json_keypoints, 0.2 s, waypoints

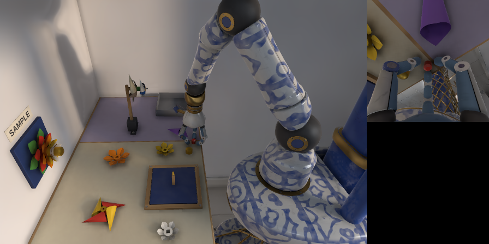R 295 -274 14, -1 1 -100, -96 -28 0, 32, tips 0 -25 146, 21 12 146, -20 12 146. Base. Camera 413 467 660, -8 -80 -59, -100 10 0
{"arm": {"points": [295.8, -275.0, 134.1, 320.0, -266.9, 14.1, 270.3, -281.3, 14.2], "thumb": [0.0, -24.6, 145.9], "index": [20.5, 11.6, 145.8], "middle": [-20.3, 11.8, 146.1]}, "base": [0.0, 0.0, 0.000]}

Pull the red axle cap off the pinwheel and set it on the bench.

{"arm": {"points": [296.4, -275.2, 143.4, 309.3, -270.3, 23.4, 282.2, -278.1, 23.5], "thumb": [0.0, -13.4, 141.9], "index": [6.4, 3.6, 139.3], "middle": [-5.7, 3.7, 139.5]}, "base": [0.0, -0.2, 0.000]}
